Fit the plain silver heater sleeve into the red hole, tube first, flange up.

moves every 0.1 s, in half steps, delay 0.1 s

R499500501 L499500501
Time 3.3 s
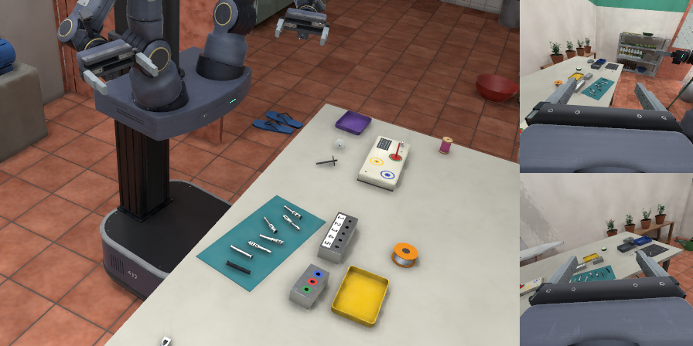C536 R448633506567507426426511434110e440569587 L541634591482507402402498518110e518574692

R507510495502500504500
R521528489506500511490
R537550479512500519500
R552566469519500527490
R560572462520500531500
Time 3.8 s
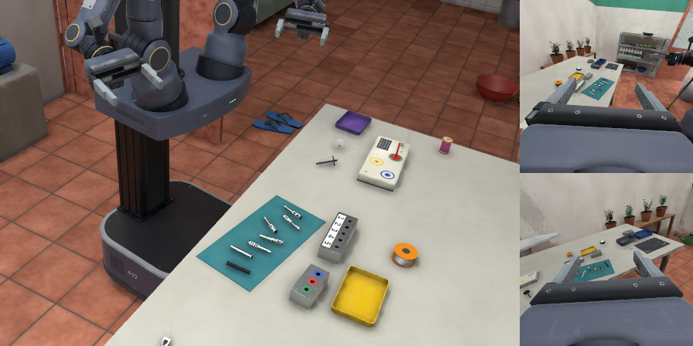C536 R453640502566518427425508434093e439569587 L541634592482507402402498518110e518574692

R567572461522500533490
R567568461523500534500
R570564458523498534490
R570560458522498533500
R570556458522498533500
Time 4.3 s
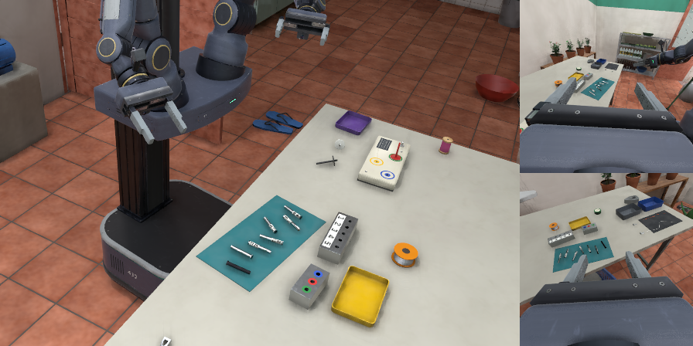C536 R469656493558546433425500434070e432569582 L541634592482507402402498518110e518574692

R552538469516498525500
R525516484
R504502498502500504500e504500493
Re511498502
hold
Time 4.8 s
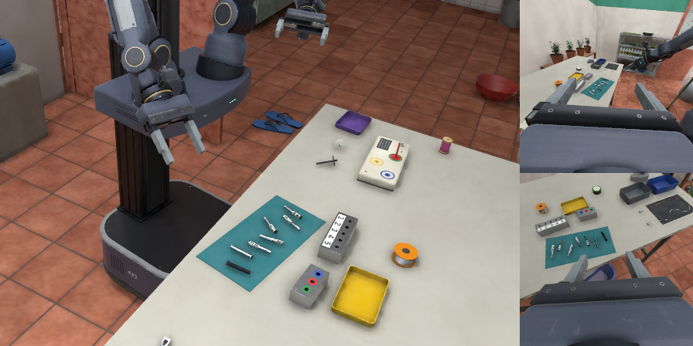C536 R479665486550563440426495433070e424572570 L541634591482507402402498518110e518574692

Re511498502 L499498501
hold
Re520496504
R501500501500500500491e519498503
R510508495504500504500
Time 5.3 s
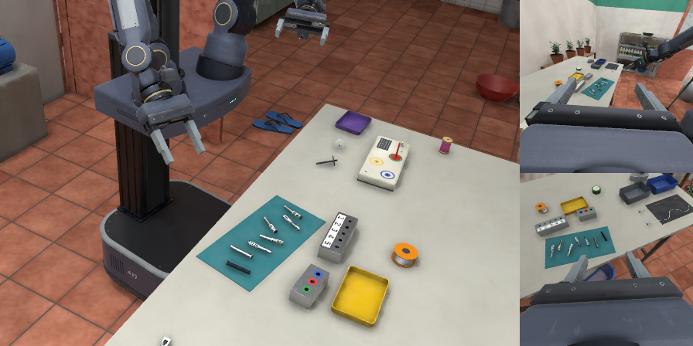C536 R479665486550563440426495433070e427572571 L541634591482507402402498518110e518574692

R520510483505500507500
R526514480506498511500e382560416
R527520484509498514500e408566411
R533524487514496515490
R545528473515496519500
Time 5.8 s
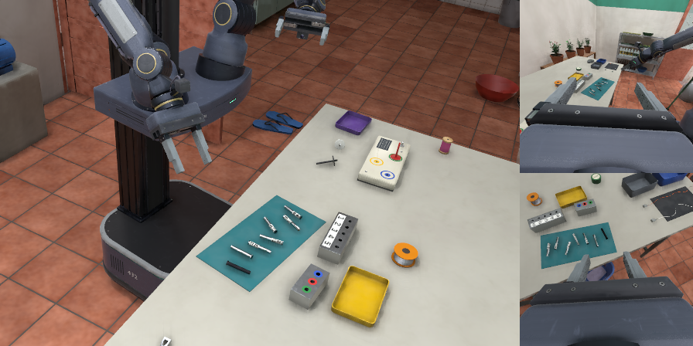C536 R485669482545571445427493432055e409582556 L541634591482507402402499518110e518574692

R557538465520496526490
R564544464522496530500
R562542467523494531490
R558540468524494530500
R555540468526494528491
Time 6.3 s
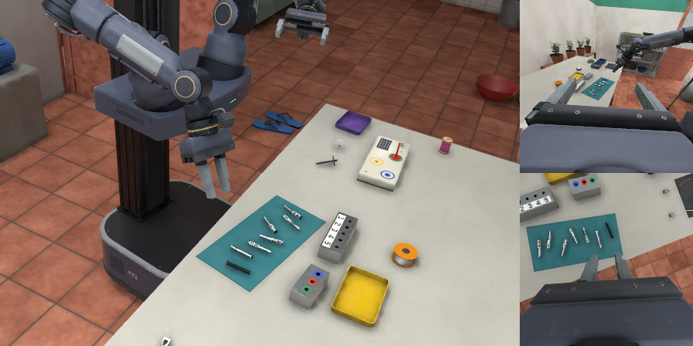C536 R498678473531586460432490427031e413602528 L541634591482507402402498518110e518574692

R551540470526494528500
R548540473524492530500
R541538478523492528500
R536540481524492527500
R526542483526494525500
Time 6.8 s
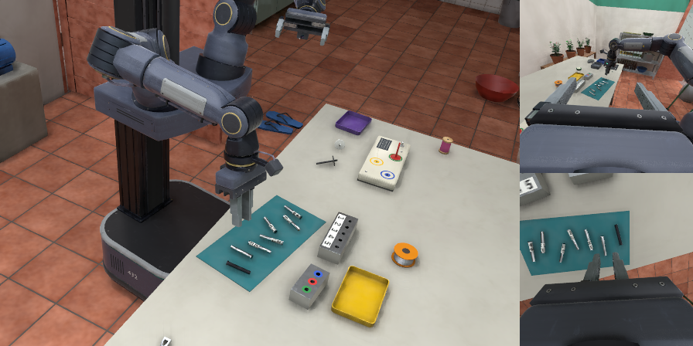C536 R511689466509598483440492421022e438621513 L541634591482507402402498518110e518574692

R520542486526494525500
R515538492524494524500
R508532497520494520500
R501526499514496515500
R497518500509498511500
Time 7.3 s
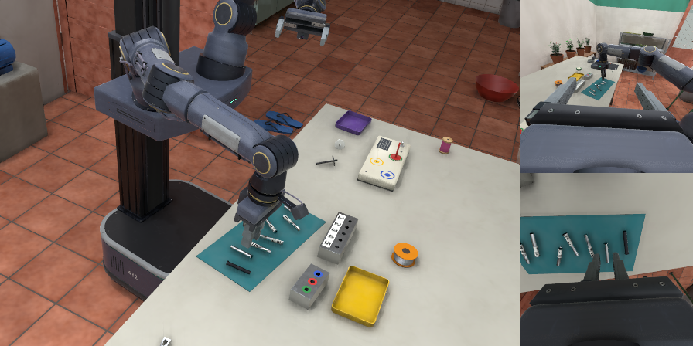C536 R516699463489599506446499416022e465638512 L541634591482507402402498518110e518574693

R496508502
hold
R499498501500500500500
hold
hold
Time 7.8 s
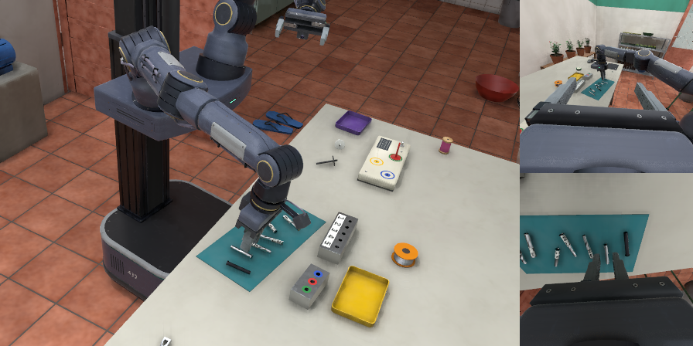C536 R516702463484598511447500415022e473643515 L541634591482507402402498518110e518574693

hold
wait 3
R496496504
hold
hold
hold
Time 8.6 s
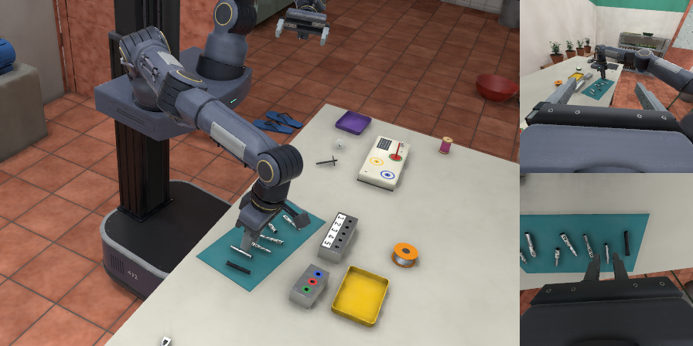C536 R516702463484598510447500415022e472642514 L541634591482507402402498518110e518574693

R496514504
R493530507
R492536506500498500500
R496530504
R497520503
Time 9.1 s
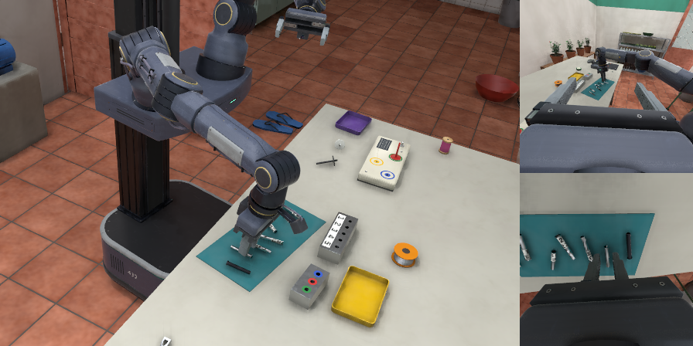C536 R515707463484598510447500415022e470644513 L541634591482507402402498518110e518574693

R497512503
R497504503
hold
hold
R499498501500500500478
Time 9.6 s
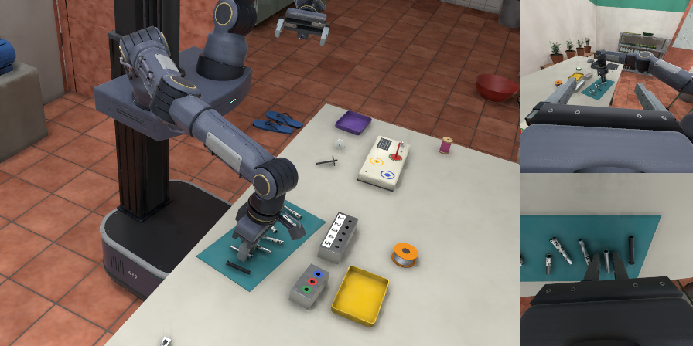C536 R515710464483598510447500415022e469645513 L541634591482507402402498518110e518574693

hold
R499498501
hold
hold
hold
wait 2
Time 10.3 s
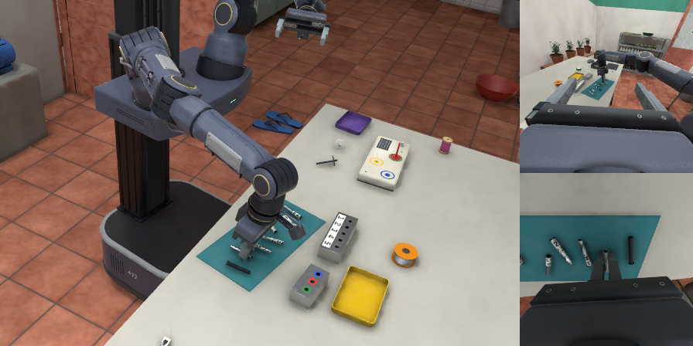C536 R515710464483598511447500415007e469645513 L541634591482507402402498518110e518574693

R500484503
R500470503499500499500
R504460498494500489500
R510460495492498479500
R516456491487496470500
R525452487485494465500
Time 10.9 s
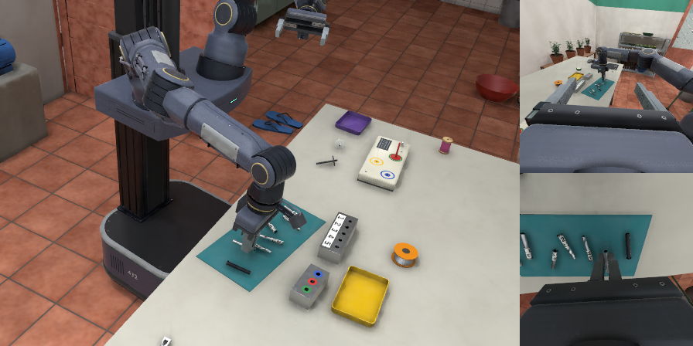C536 R516704463490599507448501415007e464640511 L541634591481507402402498518110e518574693

R530452484484494461500
R534458482484496461500
R537462479484496461500
R538466478485494463500
R541470475484494461500
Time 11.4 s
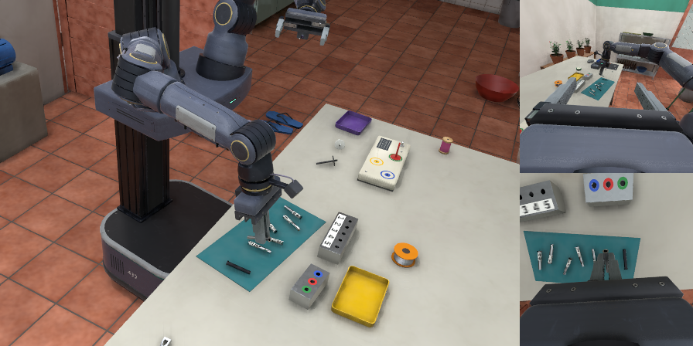C536 R523694459518598494452504412007e449633510 L541634591482507402402498518110e518574692

R543474476482494463500
R543478476482494463500
R544482475484494461500
R541488472485496463500
R541492475485496463500
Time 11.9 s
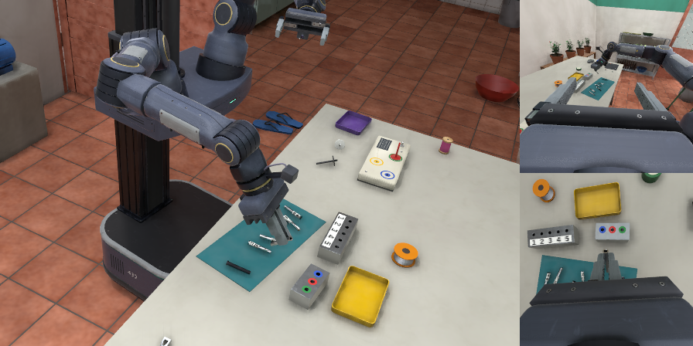C536 R535687451552583481459505409007e441636508 L541634591482507402402498518110e518574692

R540494476482496463500
R537498479482494463500
R534502480484494461500
R530506481484494461500
R526508483484494461500
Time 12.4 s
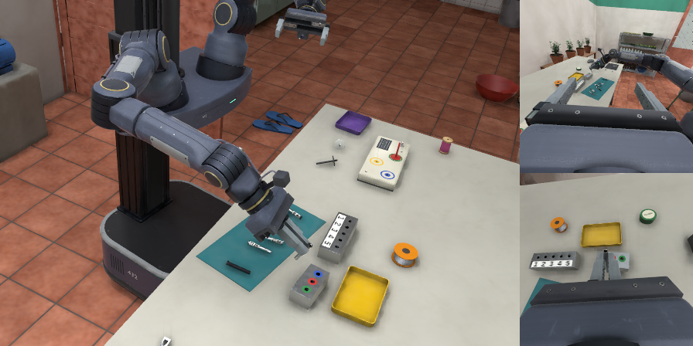C536 R545687445576559474465504406007e437649507 L541634591482507402402498518110e518574692

R520510486482496463500
R514512491484496467500
R508514494488496471500
R504510498490498478500
R503506503492498485500
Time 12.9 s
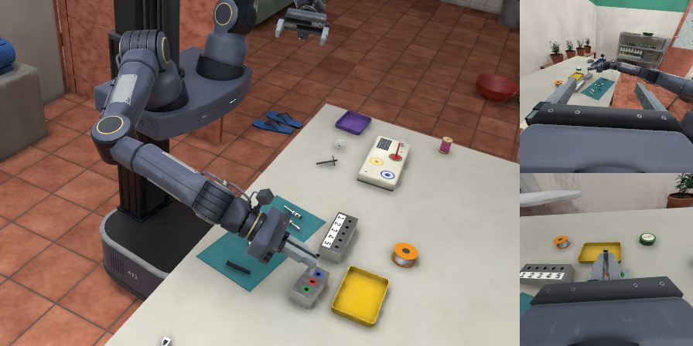C536 R550690441591530471470501405007e437673509 L541634591482507402402498518110e518574692

R500502503
R499500501500500497500
hold
R500496503
hold
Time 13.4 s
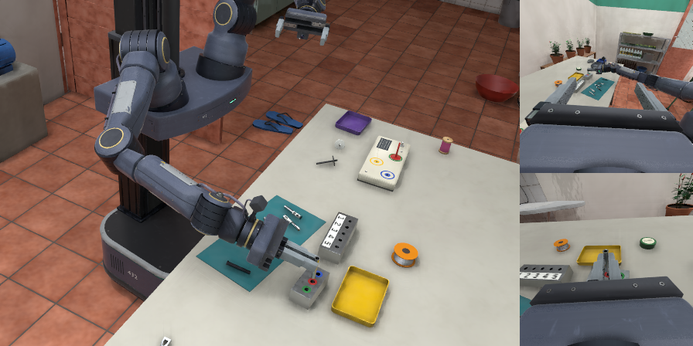C536 R550691441593522471470500405007e438680511 L541634591482507402402498518110e518574692

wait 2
R499504501
R500512500
R501514501
R500510503
R499508501
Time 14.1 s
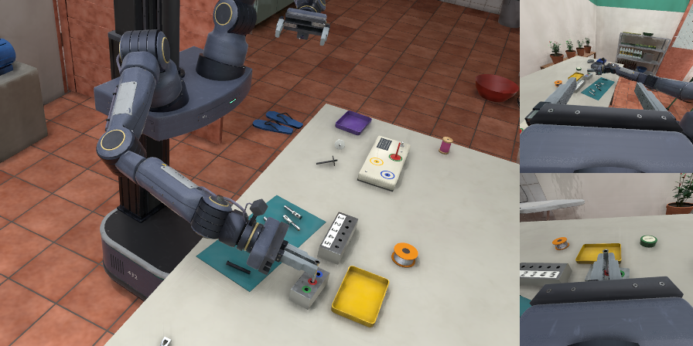C536 R550694440593522471470500405007e438681511 L541634591482507402402498518110e518574692

R499508501
hold
hold
hold
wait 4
R500504503
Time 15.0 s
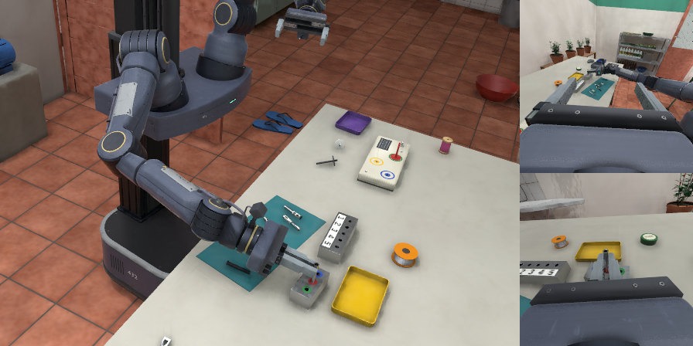C536 R550695440593522471470500405007e439682512 L541634591482507402402498518110e518574692

R500514503
R500520503
R500518503
R500514503
R500510503
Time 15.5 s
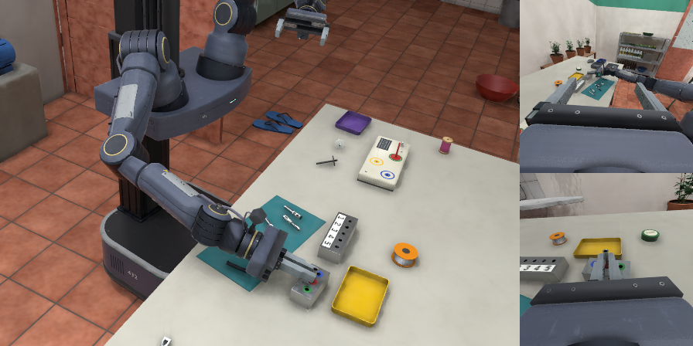C536 R550699441593522471470500405007e440685513 L541634591482507402402498518110e518574692

hold
R499500501
hold
hold
R499500501500500500523
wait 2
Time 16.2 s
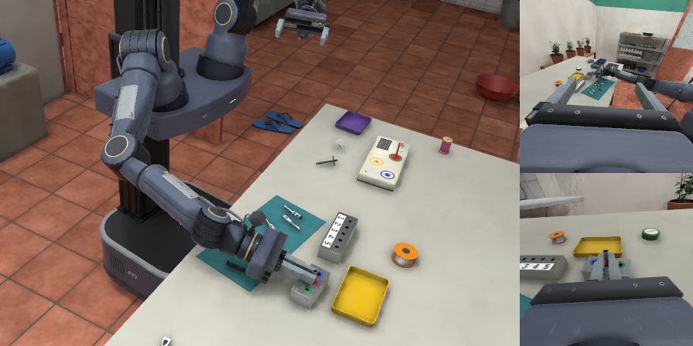C536 R550700441593522471470500405007e440686513 L541634591482507402402498518110e518574692

hold
hold
hold
R495492503
R486482506
R474470509
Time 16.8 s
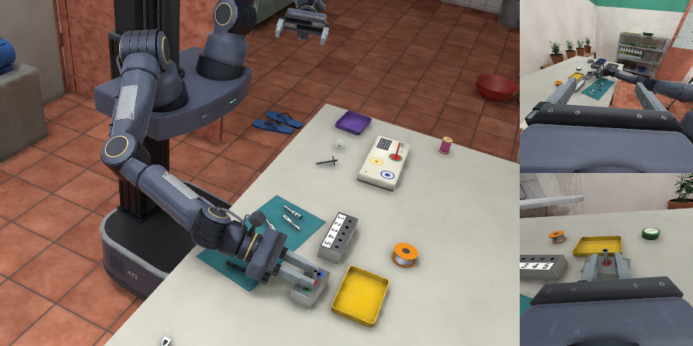C536 R550700441593522471470500405030e440686513 L541634591482507402402498518110e518574692

R462458512
R455454514
R457454515
R464464513
R472470510
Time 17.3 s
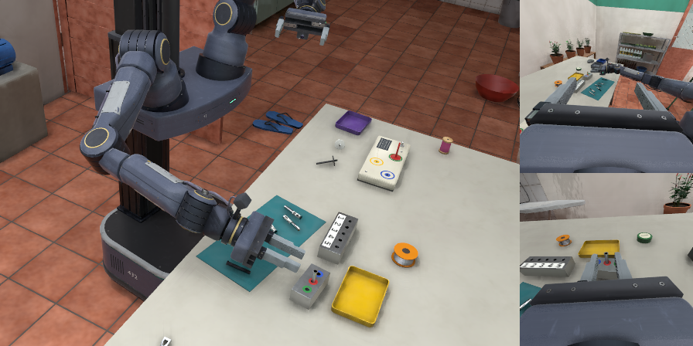C536 R541691443593522471470500405030e428681512 L541634591481507402402498518110e518574692

R485484508
R495490506
hold
hold
R499498501
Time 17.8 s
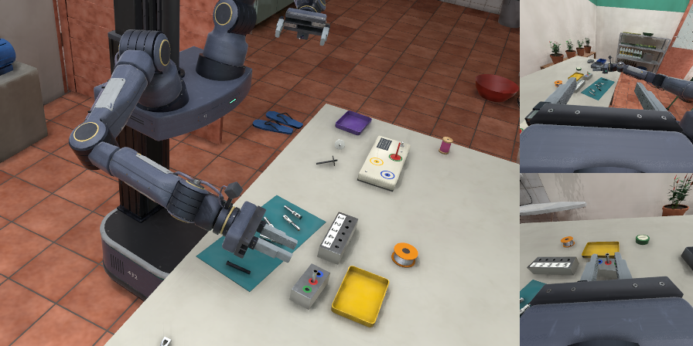C536 R538687445593522471470500405030e423679512 L541634591482507402402498518110e518574692

hold
hold
R499498501
hold
hold
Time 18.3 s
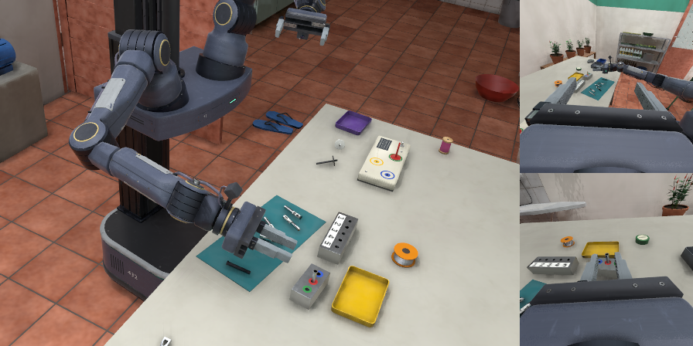C536 R537688444593522471470500405030e423679512 L541634591482507402402498518110e518574692

hold
hold
hold
hold
hold
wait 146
done
